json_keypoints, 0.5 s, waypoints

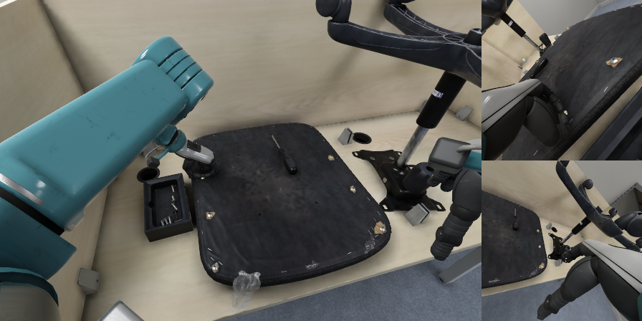R 426 -85 345, 0 0 -100, 100 0 0, 96, tips 15 -12 123, 21 106 124, 4 106 125. L 508 390 66, 1 0 -100, -63 78 -1, 1, tips 18 -34 106, 19 -56 108, 6 -44 66. Camera 146 43 597, 62 37 -69, 51 -86 0
{"right": {"points": [426.1, -84.7, 465.2, 368.2, -84.7, 345.2, 484.2, -84.6, 345.3], "thumb": [15.0, -12.0, 123.1], "index": [21.2, 105.6, 124.3], "middle": [4.0, 106.3, 125.3]}, "left": {"points": [506.6, 390.1, 185.6, 501.3, 397.8, 65.5, 514.2, 381.7, 65.7], "thumb": [18.3, -34.4, 106.0], "index": [18.9, -55.9, 107.6], "middle": [6.4, -44.1, 65.7]}}

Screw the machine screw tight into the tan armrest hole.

{"right": {"points": [426.7, -85.2, 465.0, 368.7, -85.2, 345.0, 484.7, -85.1, 345.0]}, "left": {"points": [504.1, 385.3, 182.6, 509.3, 393.7, 62.6, 500.2, 375.9, 62.6], "thumb": [18.1, -37.0, 104.7], "index": [18.9, -53.9, 106.6], "middle": [6.4, -43.6, 67.1]}}
